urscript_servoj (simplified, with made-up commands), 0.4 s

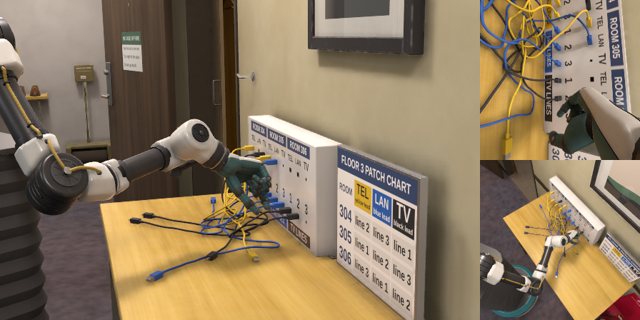R joints 0 36 100 6 -56 -12, 472 -503 106, 13 -59 -79, 98 21 1, 16, tips 15 25 124, 15 69 126, 6 44 74, -10 40 66, -21 39 59. Torso joints 444. Base. Camera -567 -1503 496, 69 70 -19, 71 -70 -2
servoj([0.0071, 0.6337, 1.7440, 0.1095, -0.9778, -0.2042])
rq_move(211)
set_thumb([0.015, 0.025, 0.124])
set_index([0.015, 0.069, 0.126])
set_middle([0.006, 0.044, 0.074])
set_ring([-0.010, 0.040, 0.066])
set_little([-0.021, 0.039, 0.059])
set_torso([0.444])
set_base([0.000, 0.000, 0.0000])

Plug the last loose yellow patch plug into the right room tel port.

servoj([0.0677, 0.5037, 1.6818, -0.1833, -1.1444, 0.0216])
set_index([0.015, 0.069, 0.125])
set_ring([-0.010, 0.040, 0.065])
